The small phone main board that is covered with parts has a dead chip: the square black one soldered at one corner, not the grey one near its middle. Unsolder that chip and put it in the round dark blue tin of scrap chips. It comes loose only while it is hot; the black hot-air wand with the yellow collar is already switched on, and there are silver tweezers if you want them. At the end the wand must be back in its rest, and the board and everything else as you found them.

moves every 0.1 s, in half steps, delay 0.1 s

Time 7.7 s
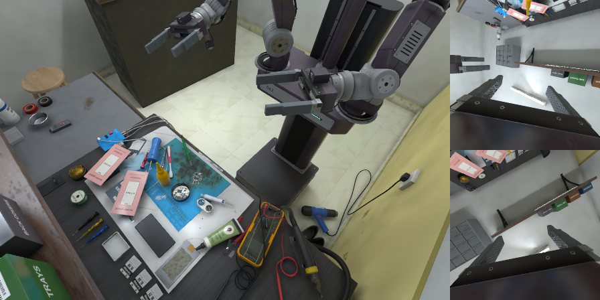C556 R453596403443507418577472443110e538546460 L521590352400507494506487401110e619545395

hold
R503506495506496506500 L505506496500504496500
R504518488516488513500 L507518490499508488500
R505536478529478522500 L513536484500514479500
R507554470542468532490 L519552476499522468500
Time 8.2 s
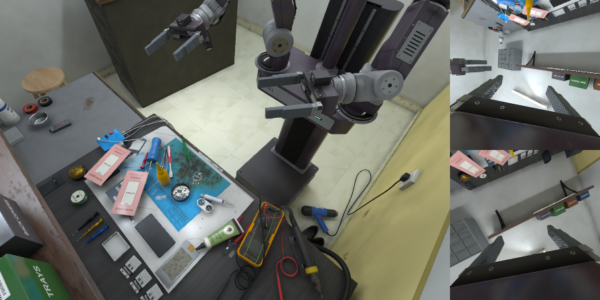C556 R454598401447510416582482446110e536546460 L522593351401512498501487401110e618545394

R508566464551458541500 L525564470499526459500
R509572462554452547460 L531572467497528455474
R511576463553450553460 L535576464496528452500
R511576463550446556460 L538578463492526451472
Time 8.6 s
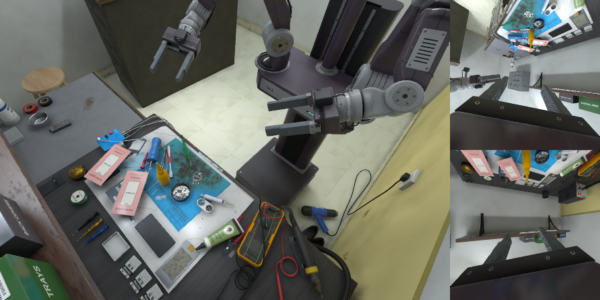C556 R455612394468529410594525475060e525550459 L527606345410540516478489403084e613545385

R510576464546444554460 L539578462488526450500
R511576467543444555482 L540578460486526450500
R510576469540442557500 L540578460485524451500
R509576471537440558500 L541578456482524452500
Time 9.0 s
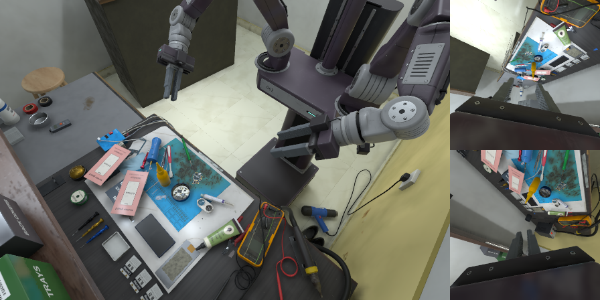C556 R457629386489549414575561526013e515555454 L535623337434570527457494410056e607549372

R507578470533438556500 L542578455477524454500
R507578470531436557500 L544578456474524455500
R506576472529434556500 L542578455472526458500
R505576473525432554500 L544578451470528459500
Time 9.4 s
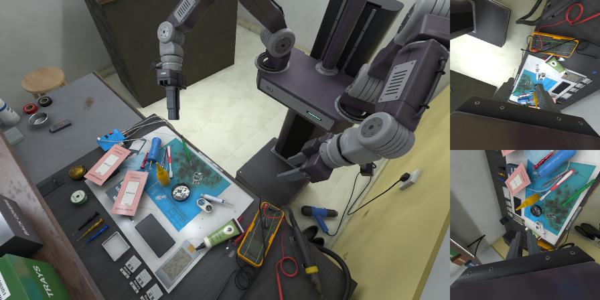C556 R458648379503569428515571569013e505564445 L545642325469592522438498421056e598556361

R505578473524432553500 L543578448466530462500
R505578473523432555500 L543578446464530465500
R503578472521430554500 L543578446464532470500
R502578474519428553500 L544580444465536472500
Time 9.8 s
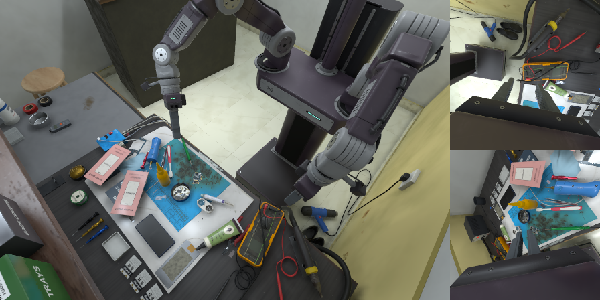C556 R459663373507581441460556573013e502570437 L553656315494600505425499434056e592560358

R501578473518428551500 L541580440463538476500
R501578473517426550500 L539580439463540480500
R501574473516428547500 L536576445466542484500
R502566476513434543500 L534572450471540487500
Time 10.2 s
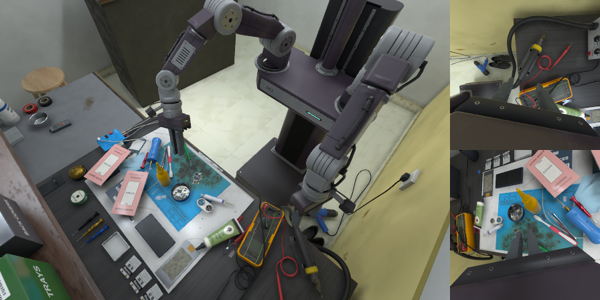C556 R458682367503590457409521536013e499583425 L563676300509597477408499461056e586567353

R501552480511448535500 L525558461477534492500
R500538487509462525500 L517542473484526496500
R499522493506478514500 L509524487490518497500
hold
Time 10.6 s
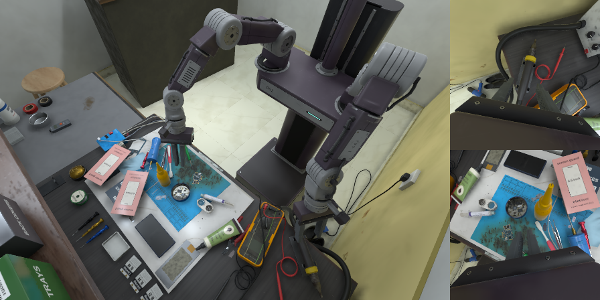C556 R458690363498593463400502509013e500588420 L567685293508593465402500478056e585571349

R501500503499498502500
L501498503
hold
R502498501
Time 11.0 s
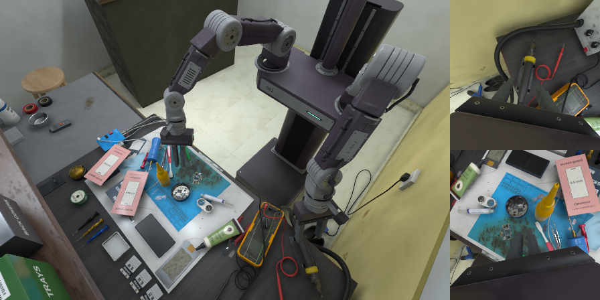C556 R458691363498593463400500507013e500588420 L567686293507593464402500480056e585571349

hold
hold
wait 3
R503498504 L503498504
hold
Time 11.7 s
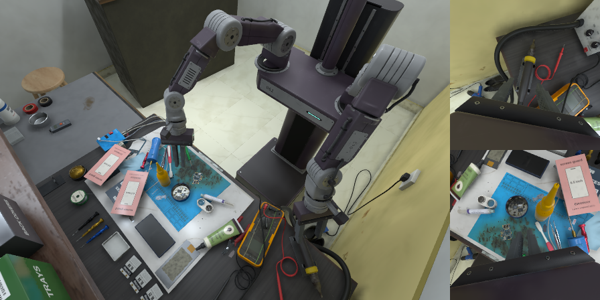C556 R458691363498593463400500507013e500588420 L567686293507593464402500480056e585571349

hold
hold
R502498501 L501516498
L500536496
